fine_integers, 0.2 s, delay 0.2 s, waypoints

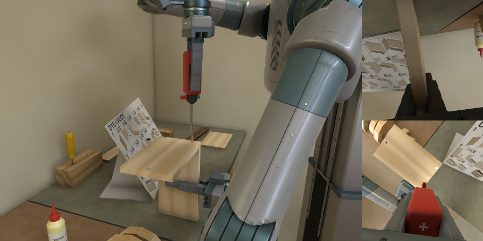R 343 81 415, 2 0 -100, 25 -97 0, 42. L 404 63 119, 96 -27 0, 27 96 0, 15. Base. Camera 318 790 538, 7 -95 -30, -100 -8 0
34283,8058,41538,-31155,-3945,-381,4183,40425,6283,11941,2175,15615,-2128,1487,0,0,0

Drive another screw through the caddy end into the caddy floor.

34299,8010,41233,-31142,-3941,-329,3156,40453,6307,11961,2157,15622,-2147,16,-1,38,5
